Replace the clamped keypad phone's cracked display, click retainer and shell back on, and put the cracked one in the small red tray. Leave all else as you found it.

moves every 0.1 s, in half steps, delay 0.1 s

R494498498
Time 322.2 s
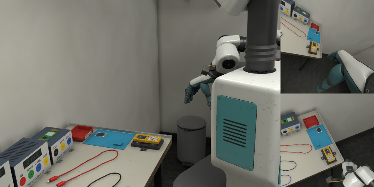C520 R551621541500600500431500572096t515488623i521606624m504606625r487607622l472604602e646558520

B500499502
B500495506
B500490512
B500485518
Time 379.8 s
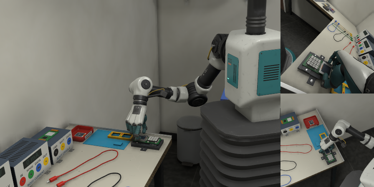C520 R494665562504600502464503407021t517522607i517571608m507544574r490540566l479539559e562640621

R503504499497498507500
R503508499498498506500t500502500
R503512499t500502500
R500514500t500501499i500498499m500500499r500500499
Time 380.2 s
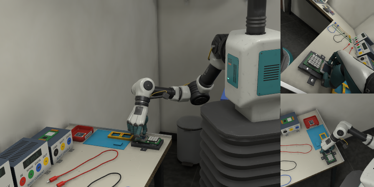C520 R494667562500600500466500406017t517524607i517567607m507544574r490540566l479539559e564640622

R502518501t501503499i501495499m500500497r500500497l500500498
R501522503t501505499i501494499l501500497
R501522503m500500497r500500497
R501522503m500500497r500500497l501501497
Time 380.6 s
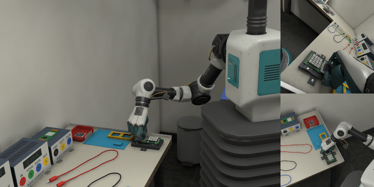C520 R494668562499600499466499406012t517527604i518565605m507544571r490540563l479539557e564640622

Rt501503501m500500497
R499522502i500498501m500500497r500500497l500500498
Rt501500502i500499502m500500497r500501497l500500498
Rt500498502i499500502m500500497l500500498
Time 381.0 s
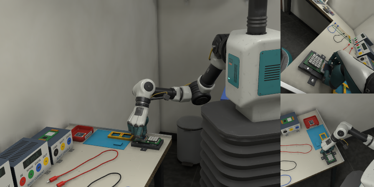C520 R494668562499600499466499406009t517530603i518564605m507544567r490540560l479540554e565640622

hold
R499518502t500497502i499502502m500500501r500500501l500500501
R499512502t500496503i499504503m500499505r500500503l501499504
R499498502t500494503i499506503m500499507r500499504l500499503
R497482503i499507503m499500506
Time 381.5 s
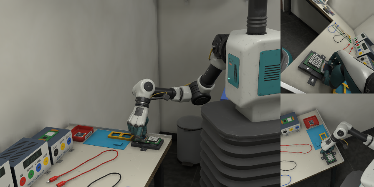C520 R494667563499600500466499406011t517528605i518565606m507543570r490540561l479539556e564640623

R481468509t500494503i499507503m499501504r500500502l500500502
R466458518t499494501i499506501r500500502
R445464533t498488507i498514509m500500501r500500502
R426474547t497488507r500500502l501500502
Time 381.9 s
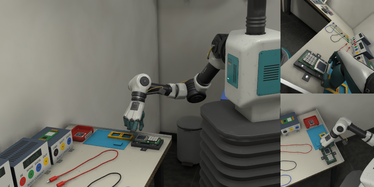C520 R489662566500600500466500406023t516521607i517573608m506544574r490540564l478539558e560638624

R420482551t498491506r500500502
R423484550t499495503
R442488539
R464492524502498501500t501499501
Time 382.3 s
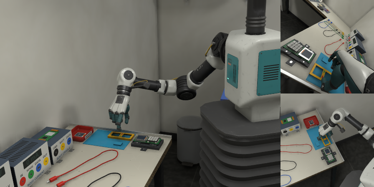C520 R472658577500600500466500406039t514509615i515585617m506544574r490540566l479539559e549633623

R483494510
hold
hold
hold
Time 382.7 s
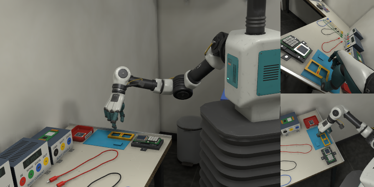C520 R469658579500600500466500406040t515509615i515585617m506544574r490540566l479539559e545632622

hold
hold
R503498499
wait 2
R503496499
Rt500499502i501502502m500500503
Rt502493506i503509507m499504520
Rt502486508i504516508m499522541
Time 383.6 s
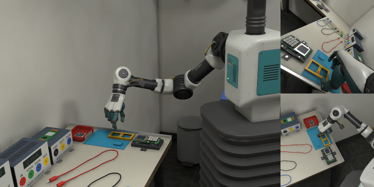C520 R469658579500600500466500406041t515508616i515586618m506543576r490540566l479539559e545632622

Rt499482506i505517505m500547546
Rt501486502i506510501m501551530
Rt500493500i505504500m501543511
Rt499497500i503501500m501523501
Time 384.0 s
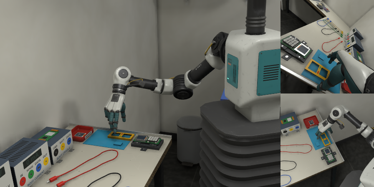C520 R469658579500600500466500406093t516490623i522605625m506590625r490540566l479539559e545632622

hold
hold
hold
R503498497t500516502i500490501m500490500
R503500497t500517502i500488501m500488500
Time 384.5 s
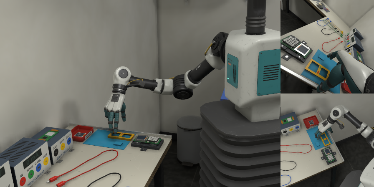C520 R469658579500600500466500406096t515488623i524606624m506606626r490540566l479539559e545632622

R503502497t500516501i500487500m500489500
R503504497t500511500i500489500m500489500
R505506498t500504500i500489500m500488500
R505506498t500505500i500495500m500489500
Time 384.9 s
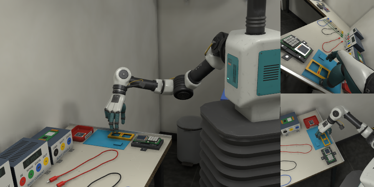C520 R469659579500600500466500406070t515506625i524590625m506593626r490540566l479539559e546632622

R505504498i500496500m500495500
R503506497t500502500i500499500m500500499
R503506497t500506499i500496500m500498499r500500499l500500499
R505506498t500501500i500499500r500501500l500500501
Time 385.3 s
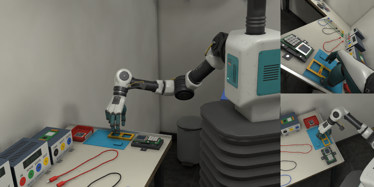C520 R470661579500600500466500406057t515511625i524583626m506583625r490540566l479539559e547633622

R505506498t500505500i500497500m500495500r500500499l500500499
R505508498t500498500i500501500m500500501r500500501l500500501
R505514498
R503518497i500501500m500502500
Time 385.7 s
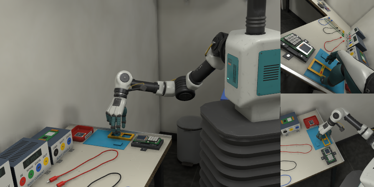C520 R470663579500600500466500406052t515514624i524581626m506580625r490540566l479539559e548634621

R503520499
R503522499
R503516499
R501508498
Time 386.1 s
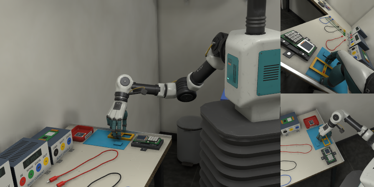C520 R471668579500600500466500406055t515512624i524582625m506582625r490540566l479539560e549635620

hold
hold
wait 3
Rt500505500i500495500m500495500
hold
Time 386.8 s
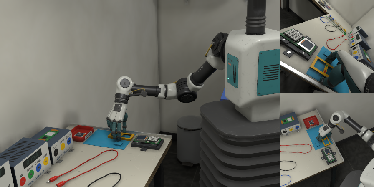C520 R471669579500600500466500406055t515512624i524582625m506582625r490540566l479539560e549635620

Rt500505500i500495500
Rt500504500i500496500m500496500
Rt501519497i499491499m500491498r500500498l500500499
Rt503537489i498482496m500483495r500500497l501500497
Rt505546482i498477494m499479492
